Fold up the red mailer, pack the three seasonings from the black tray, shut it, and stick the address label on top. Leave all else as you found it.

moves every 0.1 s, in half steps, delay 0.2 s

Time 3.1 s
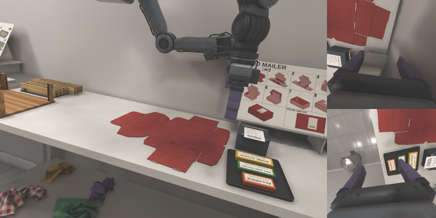C518 R547542385500600500532500595094e482444367 L585548521500600500532500595094e499503536

hold
R500494500 L500494500
R500482500e500482500 L500482500e500482500
R502466499e500464500 L500466500e500464500
R502452499e500456500 L502454499e501456502
R500450500e499456498 L500452500e501458502
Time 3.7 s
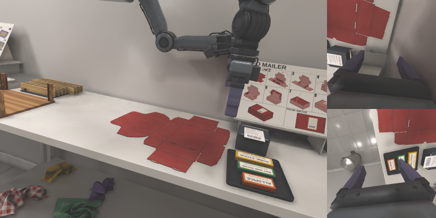C518 R547539385500600500532500595094e482442367 L585545521500600500532500595094e500502537

R498456501e500456500 L500454500e501458502
R500458500e500458500 L500458500e500458500
R500466500e501462502 L500464500e499460498
R500480500e501474504 L500480500e496468495
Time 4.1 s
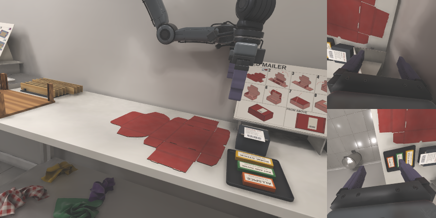C518 R547528385500600500532500595094e482432367 L585534520500600500532500595094e500492537

hold
hold
hold
hold
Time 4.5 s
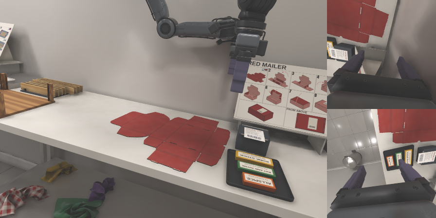C518 R547525385500600500532500595094e482426367 L585531521500600500532500595094e499485536

hold
hold
R500504506502498499500
R499510514502496499500
R498516523504494499500
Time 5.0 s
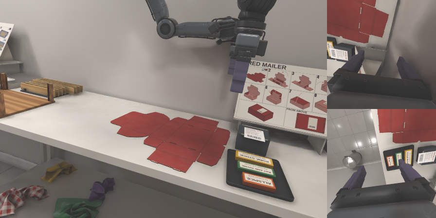C518 R547525385500600500532500595094e482427367 L585531520500600500532500595094e499486536

R499522533506492498500e494522502
R497528539507490496500e491532502
R496532551510486494500e491536502
R495534559511486491500e487538500
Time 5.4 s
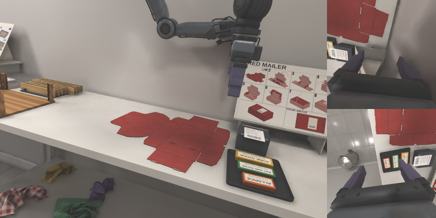C518 R546529391502600504527496596094e482429368 L585531520500600500532500595094e499486536

R494536563511486491500e484544503
R492538570513484491500e481550506
R493538575514484488500e480554507
R491538579514486485500e471558506
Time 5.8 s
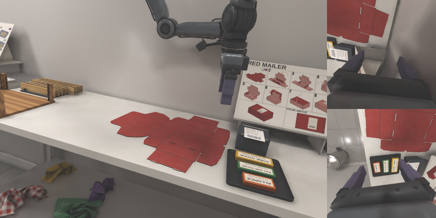C518 R545537404507599512516487598094e479438368 L585531520500600500532500595094e499486536

R490534580515488484500e467562507
R490530577515488484500e462562508
R489526573514490483500e457564511
R489524567513494481500e449566512
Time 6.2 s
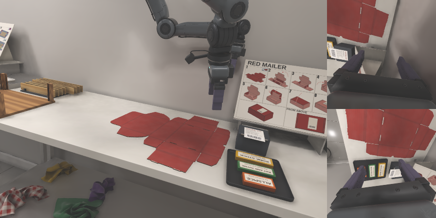C518 R543545422515596524503475597094e473451370 L585531521500600500532500595094e499486536

R487520559511498482500e445564513
R486516549508500482500e439562515
R487514537508504482500e433560518
R487514527506508482500e429558521
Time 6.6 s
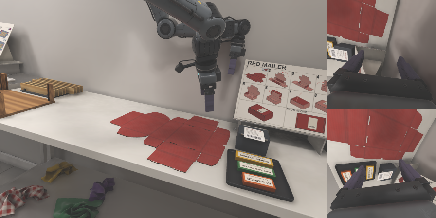C518 R541550436526591533495467594094e463465373 L585531520500600500532500595094e499486536

R484512521501508483500e424556525 L500500500
R481508521500510484500e424554531
R479504521500512487500e422550538
R475502514498514489500e420544542
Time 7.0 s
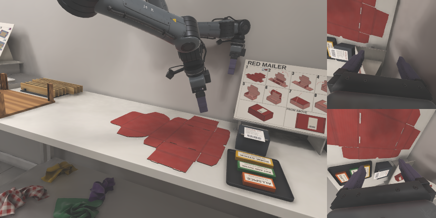C518 R537552442539585534496465593094e448478378 L585531521500600500532500595094e499486536

R470504502495516491500e417540545
R462506493493516495500e414534547
R453508485490514501500e414528550
R446510480488514505500e416520553
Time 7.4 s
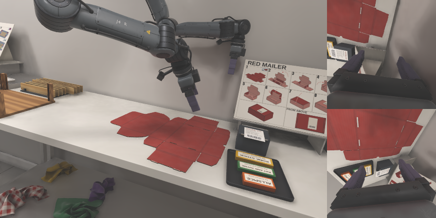C518 R531553444548583527503467594094e430488387 L585531521500600500532500595094e499486536

R437512475488512508500e416514553
R427514473488510510500e416506553
R420516468487510516500e419500553
R413516464487510519500e425494551
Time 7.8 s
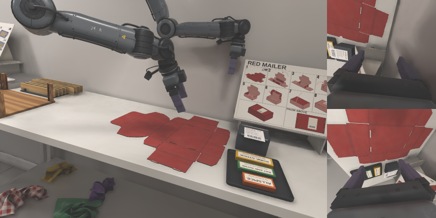C518 R518555439547587515514476596094e411493399 L585531521500600500532500595094e499486536

R411516463490508522500e428490546
R405516463493508522500e434486543
R405514466493508522500e437482541
R406512470494506524500e443480535
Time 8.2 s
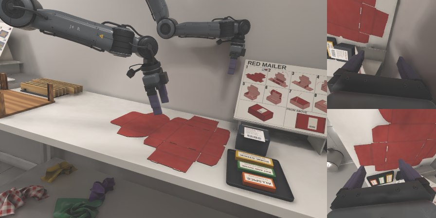C518 R498559431533594506523486596094e394492411 L585531521500600500532500595094e499486536

R410508472495506522500e449480530
R415504475497504521500e455480528
R419504480498502520500e461480523
R429502482499504517500e466480519
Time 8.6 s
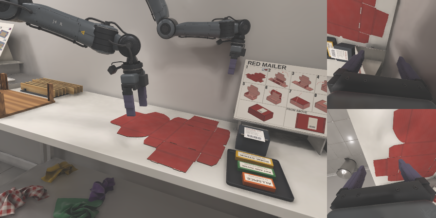C518 R477561424517599501529494595094e381487420 L585531520500600500532500595094e499486536

R439500484497504515500e473482515
R448498489499502514500e478486511
R462498493501500510500
R474500494500502506500
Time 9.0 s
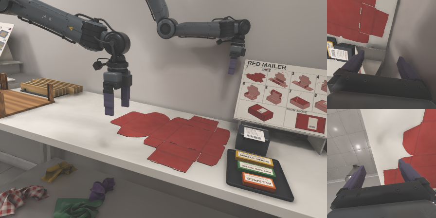C518 R462561420504600500532499595094e373483425 L585530521500600500532500595094e499486536

R485500497500502503500
hold
hold
hold
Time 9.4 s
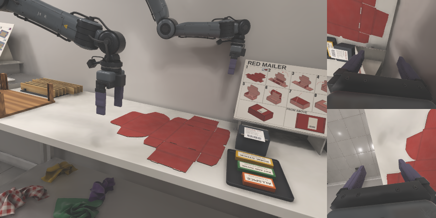C518 R456561419500600500533500595094e370481427 L585531521500600500532500595094e499486536

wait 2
L496502501
L490510503503500500500
L480522504
L468532506504500499500
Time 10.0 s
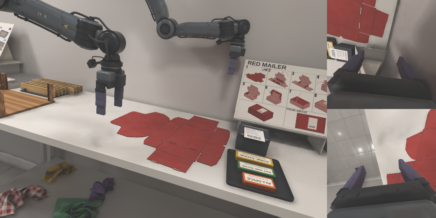C518 R457561419500600500533500595094e370481427 L585531521500600500532500595094e499486536

L457540508507500499500
L445546510508500501500
L435550511509500498500e432524522
L425554511509500498500e417526523
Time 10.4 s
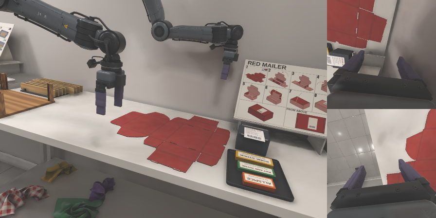C518 R457561419500600500533500595094e370481427 L577539522500600505532495595094e493489539

L414558508507500499500
L406554504506502498500
L398550503
L391546502502502499500
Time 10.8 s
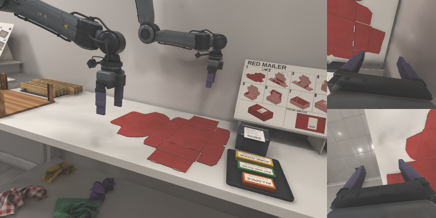C518 R457561419500600500533500595094e370481427 L559551524502599511532489594094e476494545

L388540496e395496532
L384532491497502500500
L384524491494502500500
L388518486493500501500
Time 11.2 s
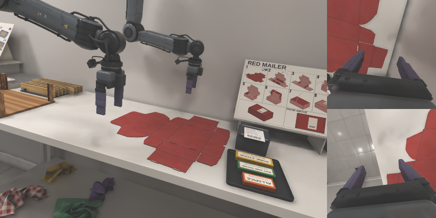C518 R457561419500600500533500595094e370481427 L535560524503599512533488593094e455495552

L393510486494500502500
L400502485494500502500e424468531
L412498486491498502500e430468526
L423494487491498502500e441470517
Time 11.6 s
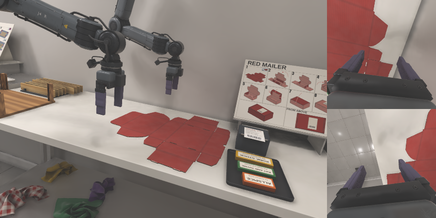C518 R457561419500600500533500595094e370481427 L510563521503600507534492594094e434490559

L434492488493498504500e451472510
L448492489494498502500e461476507
L464496492496498501500e474484504
L479498494497500503500e484492500
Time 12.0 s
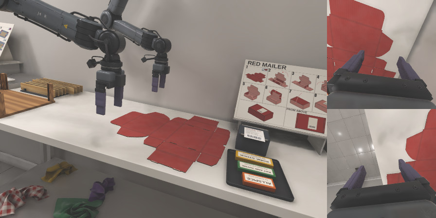C518 R457561419500600500533500595094e370481427 L494562518501600502533498594094e421483564

L492498499e494496500
L498498501500500500500e496500498
Le497500497
hold
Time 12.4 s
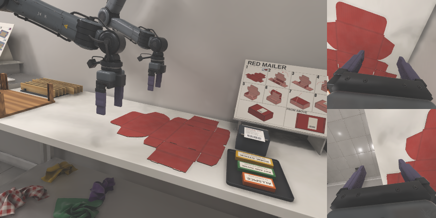C518 R457561419500600500533500595094e370481427 L490561518500600500532500595094e417481565

hold
B500500498
B501500494
B501500488
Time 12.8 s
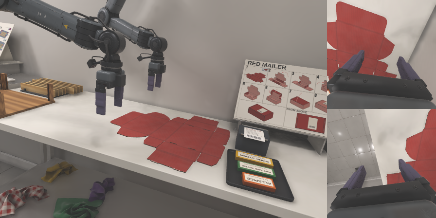C518 R457561419500600500533500595094e370481427 L490561517500600500532500595094e417481565

B502500483
B503500479
B503500474
B503500469
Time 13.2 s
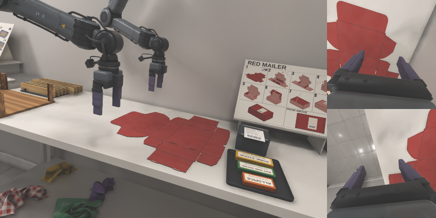C518 R454561418500600500537500593094e369481429 L492561515500600500536500593094e420481565

B504500465
B505500461
B505499456
B505499452
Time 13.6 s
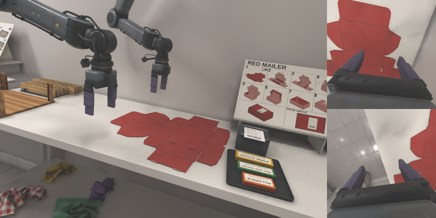C518 R449561415500600500546500589094e365481434 L496561508500600500545500589094e429481565

B506500448
B507500444
B507499440
B507499437
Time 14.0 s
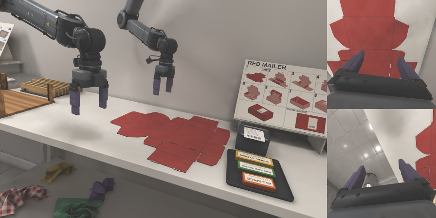C518 R441561412500600500559500581094e361481443 L502561496500600500558500581094e444481563

B507499434
B508500431
B508500428
B509499426
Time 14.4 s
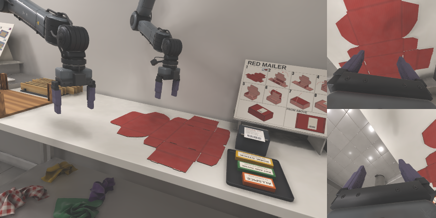C518 R429561409500600500574500568094e357481456 L506561480500600500573500568094e462481557

B509499423
B509499421
B509499420
B509499418
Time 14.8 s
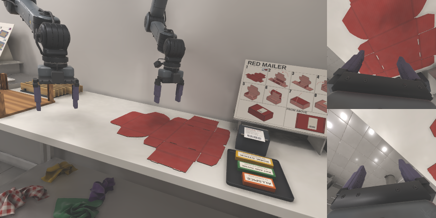C518 R416561409500600500587500549094e356481471 L506561460500600500587500549094e481481546

B509499417
B510499416
B510499416
B510499416
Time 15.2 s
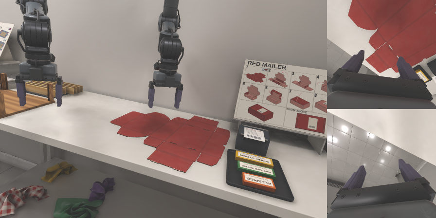C518 R401561414500600500597500525094e359481488 L502561440500600500597500525094e499481529

B509499416
B509499415
B509499416
B510499417
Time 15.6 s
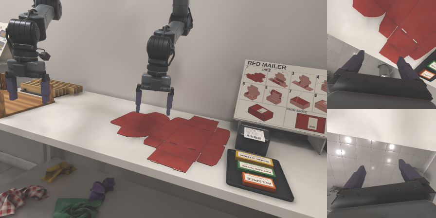C518 R388561421500600500600500499094e367481504 L492561420500600500600500499094e512481508

B510500418
B509500420
B509499422
B509499423
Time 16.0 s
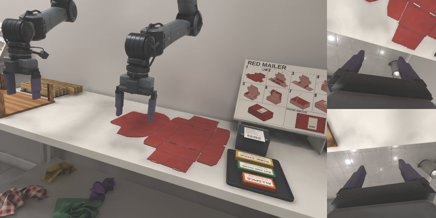C518 R377561432500600500596500473094e378481517 L477561404500600500597500474094e519481483

B508499425
B508499428
B508499431
L499500498 B508499434
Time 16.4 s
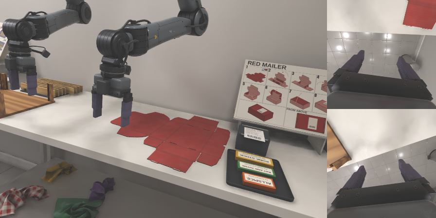C518 R370561444500600500588500452094e391481527 L461561394500600500588500452094e520481460

B507500437
B507500440
B506500443
B506499447
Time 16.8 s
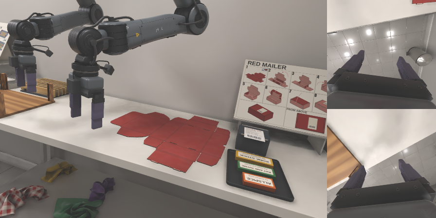C518 R366561455500600500576500435094e404481532 L445561388500600500576500435094e517481440

B506499452
B505500456
B504500460
B504500465
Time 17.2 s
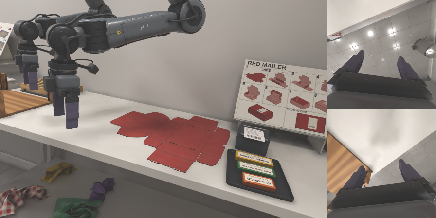C518 R365561464500600500565500424094e415481535 L432561385500600500565500424094e511481426

B504500469
B503500474
B502500479
B502500483
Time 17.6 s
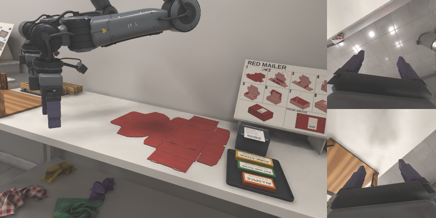C518 R365561471500600500556500417094e422481535 L423561385500600500557500418094e505481416

B502500488
B501500493
hold
B498500496
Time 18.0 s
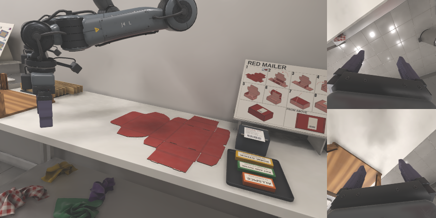C518 R365561473500600500552500415094e426481535 L419561385500600500553500415094e502481412

B494500490
B491500483
B488500476
B485500470
